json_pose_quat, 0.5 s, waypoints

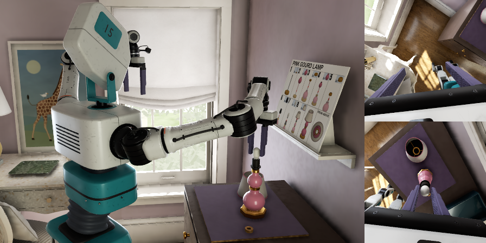R 523 -351 1121, 0 0 -100, 14 -99 0, 36. L 438 313 1296, 0 0 -100, 0 -100 0, 128. Base. Camera -514 -1009 1544, 67 70 -25, 72 -70 0
{"right": {"position": [0.523, -0.351, 1.121], "rotation": [0.001, 0.997, 0.073, -0.002], "gripper": 0.036}, "left": {"position": [0.438, 0.313, 1.296], "rotation": [0.000, -1.000, 0.000, 0.000], "gripper": 0.128}, "base": [0.000, 0.000, 0.000]}

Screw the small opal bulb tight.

{"right": {"position": [0.523, -0.350, 1.120], "rotation": [0.001, 0.997, 0.076, -0.002], "gripper": 0.021}, "left": {"position": [0.437, 0.314, 1.295]}}
